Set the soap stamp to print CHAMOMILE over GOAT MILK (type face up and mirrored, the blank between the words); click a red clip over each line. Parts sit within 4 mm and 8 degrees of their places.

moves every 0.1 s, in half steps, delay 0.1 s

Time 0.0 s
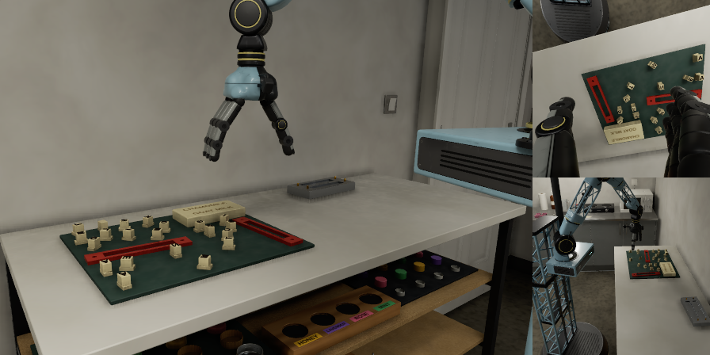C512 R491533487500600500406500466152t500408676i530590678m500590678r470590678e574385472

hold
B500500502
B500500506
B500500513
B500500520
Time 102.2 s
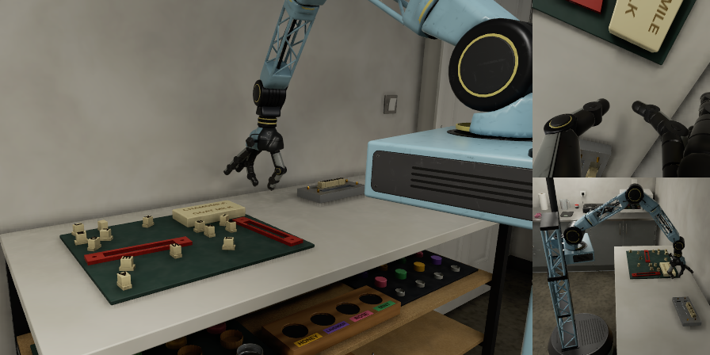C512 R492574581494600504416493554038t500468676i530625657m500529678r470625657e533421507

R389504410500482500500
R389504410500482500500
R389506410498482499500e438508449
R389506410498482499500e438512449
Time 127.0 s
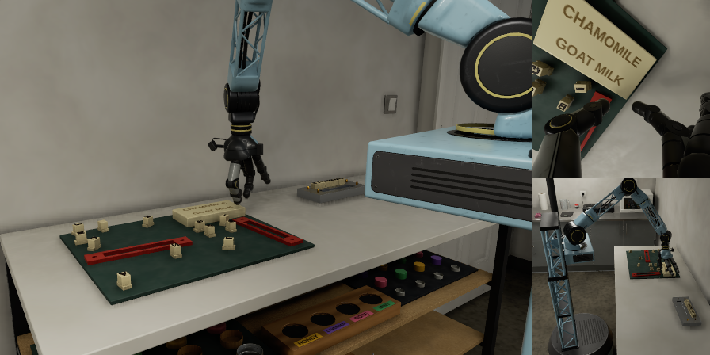C512 R479577548502600505545495589037t500469676i530624657m500529677r470623658e502422473

R409510399500542500500
R418510407500538500500
R432510421500532500500
R446508440500524500500e468520440
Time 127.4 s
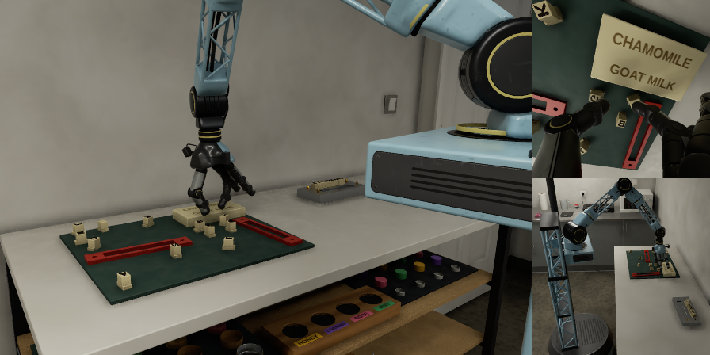C512 R462579528504600504568495573037t500469676i530624657m500529677r470623658e492426455

R464504460500516500500e479514460
R483502479e489508481
R494502494499502502500e498502496
hold
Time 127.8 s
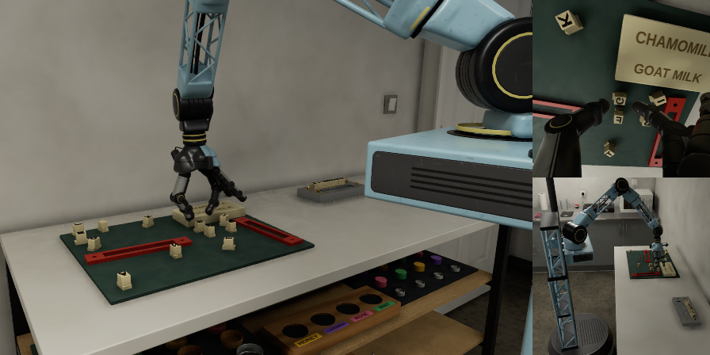C512 R457580523504600504574495567037t500469676i530624657m500529677r470623658e489428449

R500500500500500500500
R500498500
hold
hold
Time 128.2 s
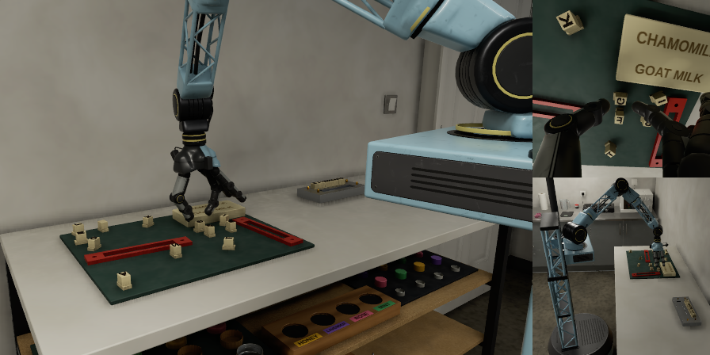C512 R456580522504600504574495567037t500469676i530624657m500529677r470623658e489428448

R502516501500508500500t500503500m500498500r500501499
R504530501500514500500t500504500m500496500
R503534499t500504500
R503526499500504500500t500504500m500496500r500502498
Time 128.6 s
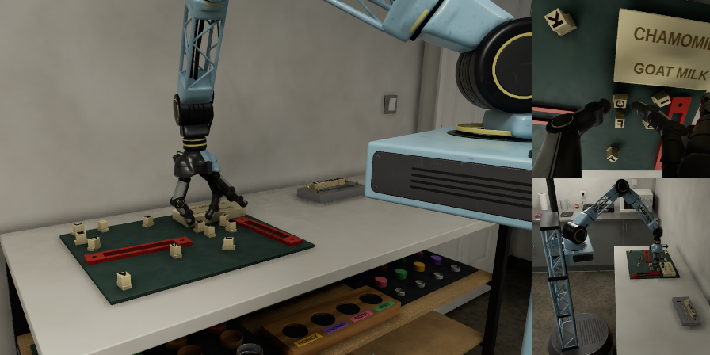C512 R457585523504600503578495562031t500472676i530624657m500526677r470623659e487431449

R501514498t500504500m500496500
R500504500t500504501m500497501
Rt500504501m500496501
Rt500505500m500496500
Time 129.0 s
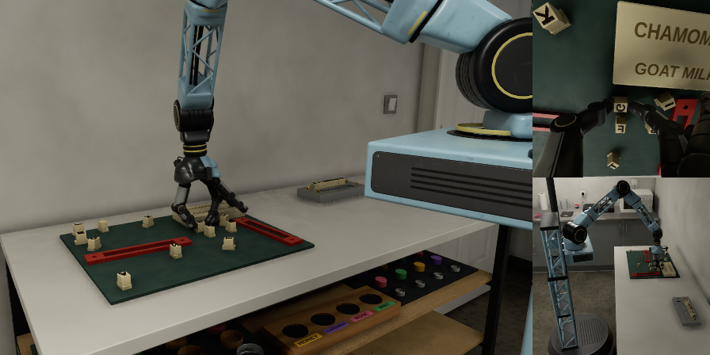C512 R457587523504600503578495562022t500476676i530624657m500522678r470622659e486432450

Rt500506500m500495500
R500498500t500502499m500498499
R500488500t500504498i500497503m500493497r500501499
R500474500t500504498i500493506m500491497r500496503
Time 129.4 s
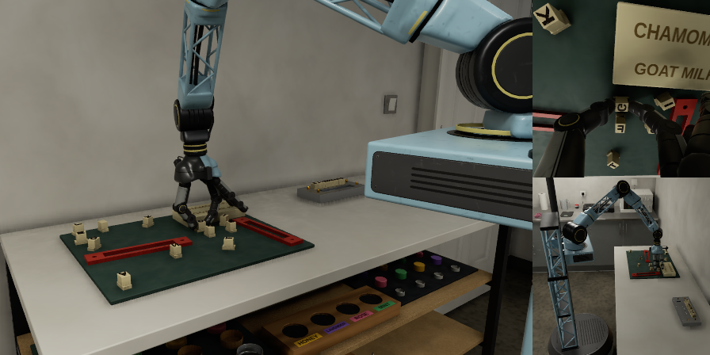C512 R457586523504600503578495562019t500478676i530624657m500520678r470622660e487432450

R500458500t500505498i500493506r500494505
R502450501i500492506r500494505
R511454509500496500500i500492506r500497502
R524464521500492500500i500492506r500497502
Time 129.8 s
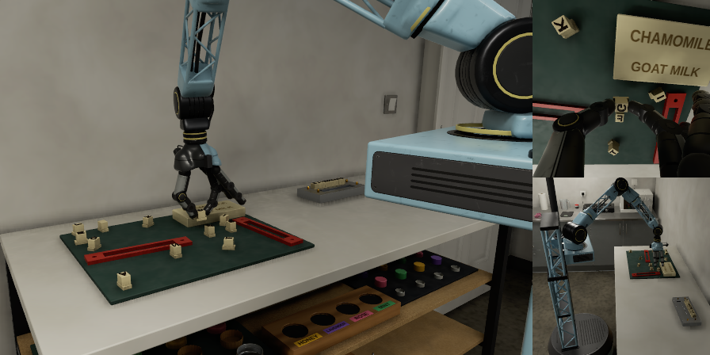C512 R457577523504600504578495563018t500479676i530614665m500520678r470613667e490425448

R545476541498484499500i500492505
R564482559498478499500i500492505r500496502
R587490579498470499500
R601494591500466500500i500494503r500495503
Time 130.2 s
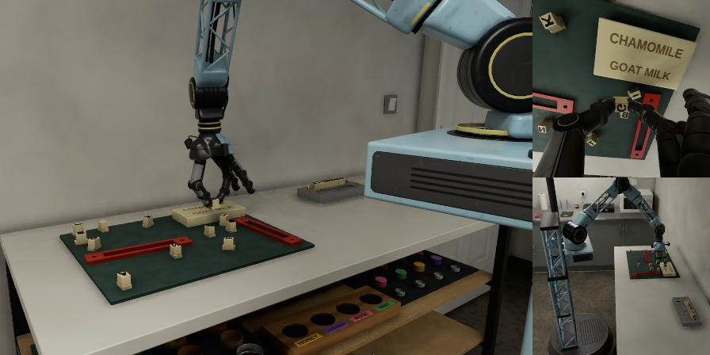C512 R470573535504600504567495574018t500479676i530605671m500520678r470608669e496420458

R606498597500464500500r500494503
R607500595500462500500e559486592
R606498597500462500500i500498501r500495503e564490592
R607498595500462500500e569494591
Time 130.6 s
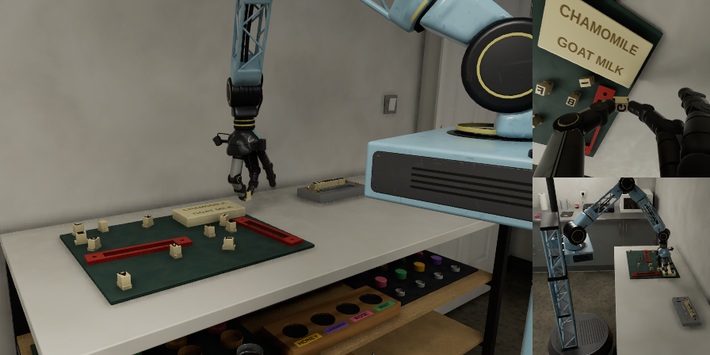C512 R492572555502600505544495590018t500479676i530601673m500520678r470602673e509417478

R608500598500462500500e573498589
R606500597500464500500e575502586
R606500597500464500500e579504583
R607500595500462500500e580508582
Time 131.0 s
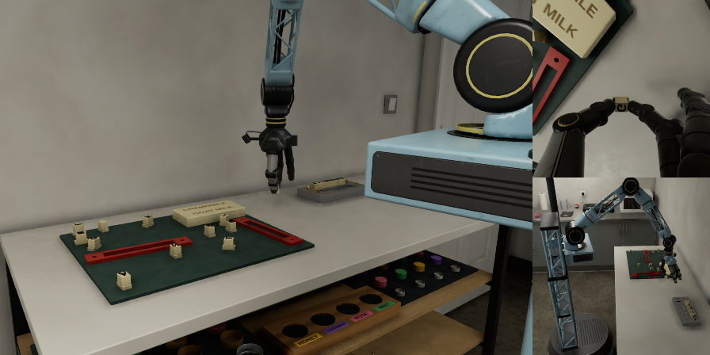C512 R514572575501600505518495598018t500479676i530600674m500520678r470601674e524417496

R607502595500462500500e582514578
R607502595500462500500e585518575
R607502595500464500500e587522572
R607502595501464503500e587526567
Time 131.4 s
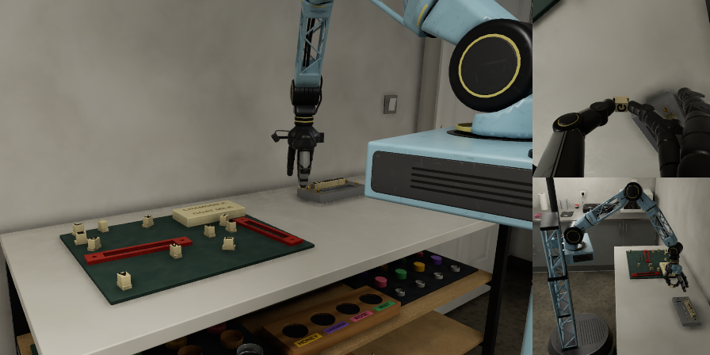C512 R536573596500600504490496599018t500479676i530600674m500520678r470601674e542421512

R606504597501462503500e588534566
R606504597502462501500
R607504595502464501500
R606502594502464501500
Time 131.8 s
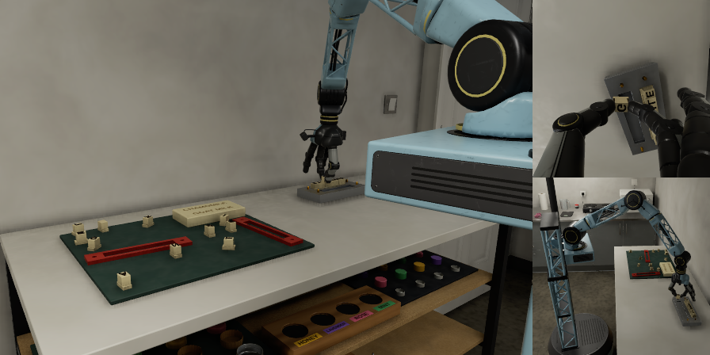C512 R557574616498600504463495593018t500479676i530600674m500520678r470601674e560430526

R600502588500466500500
R588502580500468500500
R571502564503476499500
R551502546503482499500
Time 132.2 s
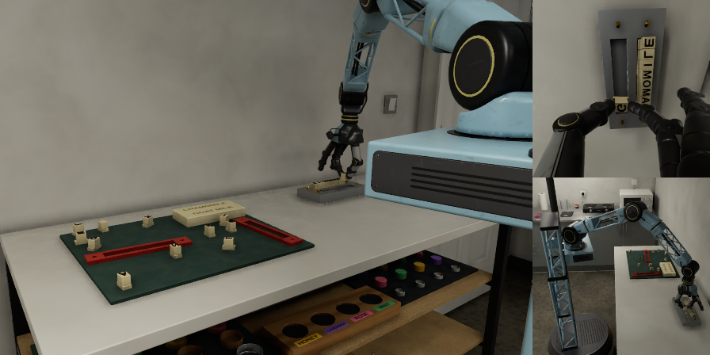C512 R576574633497600503443496582018t500479676i530600674m500520678r470601674e575441535

R527500525503490499500
R512502510502496501500
R502510504
R500520500
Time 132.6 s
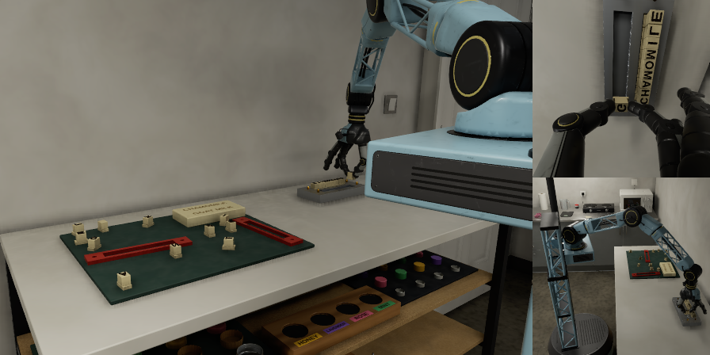C512 R580575637497600504439495579018t500479676i530600674m500520678r470601674e579444537

R498524499
R500520500
R500510500
hold
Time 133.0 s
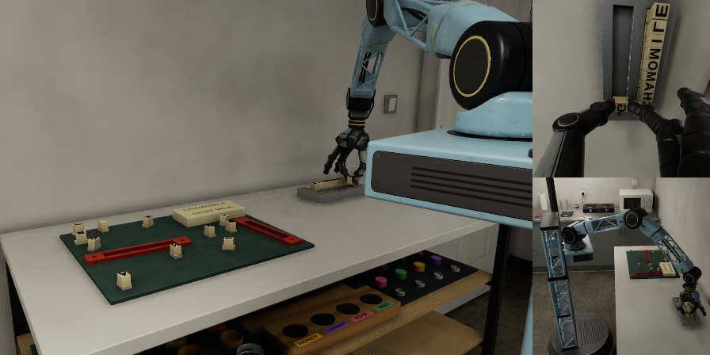C512 R580579637497600504439495579018t500479676i530600674m500520678r470601674e579446538

hold
hold
hold
R504506498503500502500
R507510497505500503500
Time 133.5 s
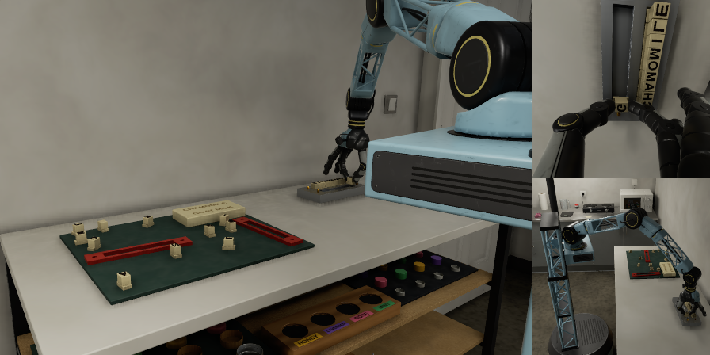C512 R580580637496600505439494579018t500479676i530600674m500520678r470601674e579446538

R507510497
R501508498
R498508499
R500508500
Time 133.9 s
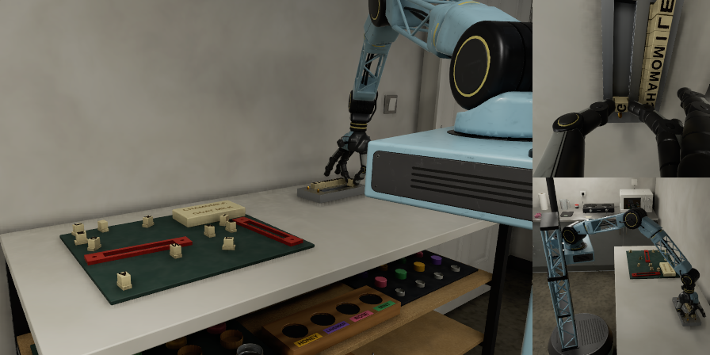C512 R580582636495600506439492579018t500479676i530600674m500520678r470601674e580446538

R503508499
R502508501
hold
hold
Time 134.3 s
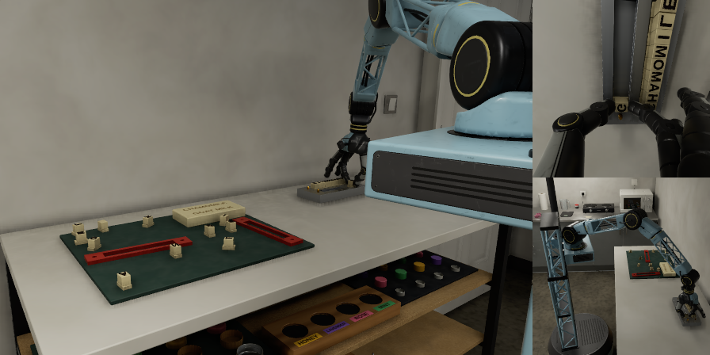C512 R581583637495600506439492579018t500479676i530600674m500520678r470601674e581447539

R500504500t500503499m500494498
Rt500501500m500498500
Rt500499500m500501500
hold
Rt500498500m500500499
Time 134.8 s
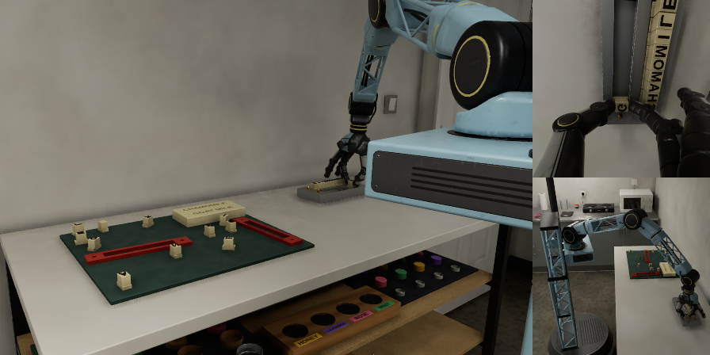C512 R581583637495600506439493579020t500479675i530600674m500522679r470601674e581447539

Rm500500499
Rt500495501m500502500
Rt500495501m500503500
Rt500494501
